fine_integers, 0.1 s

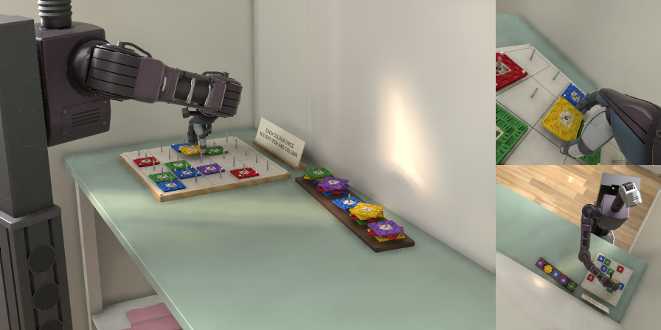R 545 153 37, 0 0 -100, 36 93 0, 56, tips 12 5 104, 20 73 105, 5 74 105, -8 35 49, -18 34 45. Base. Camera -774 -1384 717, 66 67 -34, 71 -70 -1
54539,15345,3743,-5750,-30872,-67,5595,1246,503,10432,1964,7335,10512,540,7381,10515,-804,3544,4950,-1809,3431,4533,0,0,0

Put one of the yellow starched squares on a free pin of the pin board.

54638,15299,4488,-5758,-30865,-70,6426,1246,3,10432,1964,7835,10512,540,7881,10515,-808,3506,4976,-1792,3436,4536,-15,5,-1
